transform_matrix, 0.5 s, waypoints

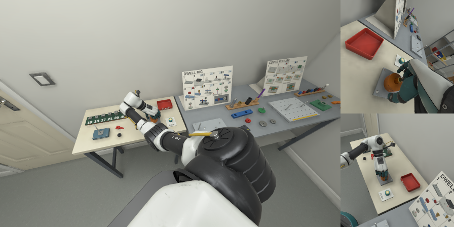R 490 -364 48, -1 0 -100, -68 -73 0, 44, tips 15 6 124, 15 87 125, 6 44 75, -10 40 66, -21 39 59. Base. Head -47 49. Camera 46 -61 694, 44 -48 -76, -74 -68 0
matrix: 0.732 -0.681 -0.005 0.490 -0.681 -0.732 0.003 -0.364 -0.006 0.001 -1.000 0.048; gripper: 0.044; thumb: 0.015 0.006 0.124; index: 0.015 0.087 0.125; middle: 0.006 0.044 0.075; ring: -0.010 0.040 0.066; little: -0.021 0.039 0.059
base: 0.000 0.000 0.000
head: -0.827 0.853

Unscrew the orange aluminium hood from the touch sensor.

matrix: 0.713 -0.702 -0.004 0.490 -0.701 -0.713 0.005 -0.365 -0.006 0.000 -1.000 0.046; gripper: 0.036; thumb: 0.015 0.014 0.124; index: 0.015 0.077 0.125; middle: 0.006 0.044 0.074; ring: -0.010 0.040 0.067
